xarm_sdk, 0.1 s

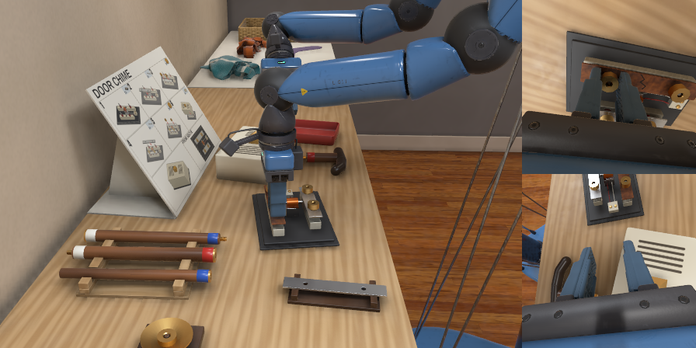R 496 -233 157, -6 70 -71, 100 9 0, 36. L 521 54 58, -1 0 -100, 9 -100 0, 22. Base. Camera 545 879 509, 1 -91 -42, -100 0 -1
right.set_servo_cartesian([495.6, -233.1, 157.0, 179.6, -44.9, 95.2])
right.set_gripper_position(330)
left.set_servo_cartesian([520.9, 53.7, 57.7, -179.8, 0.3, 5.4])
left.set_gripper_position(198)
base.move(0.0, 0.0, 0.0)

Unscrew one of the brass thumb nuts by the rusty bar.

right.set_servo_cartesian([495.8, -233.1, 156.9, 179.7, -44.9, 95.2])
left.set_servo_cartesian([521.0, 53.9, 57.5, -179.8, 0.3, 11.2])
left.set_gripper_position(0)
base.move(0.0, 0.1, 0.0)
